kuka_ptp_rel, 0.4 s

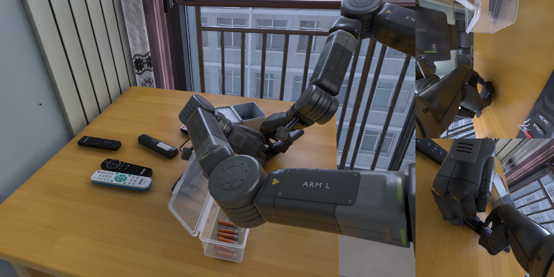R joints 111 20 -117 118 52 -87 113, 472 -85 18, 2 -16 -99, 98 -19 5, 0, tips 18 36 106, 19 56 108, 7 44 66, -10 41 59, -21 40 54. L joints 81 9 -72 52 117 -104 -158, 491 -20 13, -11 -64 -76, 98 -18 0, 17, tips 12 -25 124, 14 -69 125, 7 -45 62, -10 -43 55, -22 -42 51. Torso joints 171. Base. Camera 174 596 573, 51 -64 -58, -81 -59 -5

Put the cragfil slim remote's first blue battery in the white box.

R: PTP_REL {A1 3.97, A2 2.12, A3 2.08, A4 1.14, A5 3.53, A6 0.47, A7 -2.72}
R: GRIP(0.1)
R: SET_thumb({thumb_x -1.4, thumb_y -4.9, thumb_z 2.7})
R: SET_index({index_x -1.5, index_y 4.2, index_z 3.1})
R: SET_middle({middle_x 0.0, middle_y 1.5, middle_z -2.7})
R: SET_ring({ring_x -0.9, ring_y 1.2, ring_z -2.9})
R: SET_little({little_x -0.2, little_y 0.5, little_z -1.1})
L: PTP_REL {A1 -0.02, A2 -0.04, A3 -0.02, A4 -0.08, A5 -0.02, A6 0.00, A7 -0.05}
L: GRIP(2.3)
